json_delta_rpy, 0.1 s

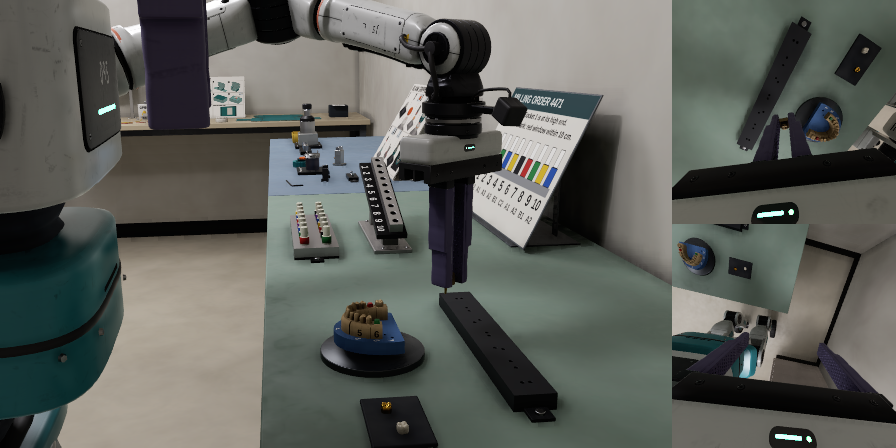R 231 -286 323, 0 0 -100, 0 -100 0, 128. L 508 77 92, 0 0 -100, -86 -52 0, 16. Base. Camera 246 -646 336, 17 96 -23, 98 -18 -2

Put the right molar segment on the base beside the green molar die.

{"left": {"position": {"x": -10.0, "y": -4.1, "z": 0.3}, "rotation": {"roll": -0.1, "pitch": 0.0, "yaw": 6.8}, "grip": 0.06}}
